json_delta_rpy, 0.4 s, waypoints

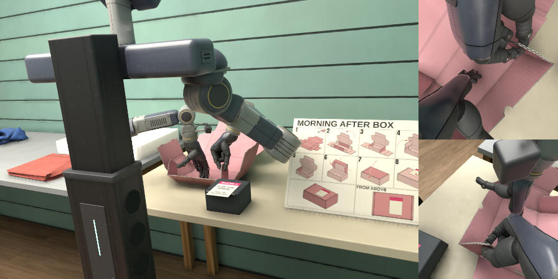R 407 -87 78, -33 -24 -91, 2 97 -26, 0, tips 14 40 123, 17 52 125, 7 45 63, -10 43 56, -22 42 51. L 383 39 48, -54 15 -83, -80 22 56, 96, tips 15 36 106, 21 -130 107, 3 -128 108, -12 -131 104, -31 -125 84. Base. Camera -767 -640 532, 86 44 -25, 43 -90 -8

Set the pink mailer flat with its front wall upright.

{"right": {"position": {"x": 17.9, "y": -2.5, "z": -5.0}, "rotation": {"roll": -3.2, "pitch": 0.1, "yaw": 3.2}, "thumb": {"thumb_x": 3.5, "thumb_y": 21.7, "thumb_z": -9.8}, "index": {"index_x": 4.7, "index_y": -22.7, "index_z": -11.9}, "middle": {"middle_x": 0.0, "middle_y": 0.0, "middle_z": -0.2}, "ring": {"ring_x": -0.1, "ring_y": 0.3, "ring_z": -0.2}, "little": {"little_x": 0.7, "little_y": -0.9, "little_z": 0.8}}, "left": {"position": {"x": -7.1, "y": 1.0, "z": -14.0}, "rotation": {"roll": -0.2, "pitch": 0.2, "yaw": 0.1}, "thumb": {"thumb_x": -0.7, "thumb_y": 0.2, "thumb_z": -0.2}, "index": {"index_x": 0.1, "index_y": 0.1, "index_z": 0.3}, "middle": {"middle_x": 1.5, "middle_y": -3.5, "middle_z": -0.8}, "ring": {"ring_x": 0.1, "ring_y": 0.0, "ring_z": 0.0}, "little": {"little_x": 0.2, "little_y": 0.2, "little_z": -0.1}}, "base": {"forward": -0.3, "left": -0.1, "turn_left": 0.0}}
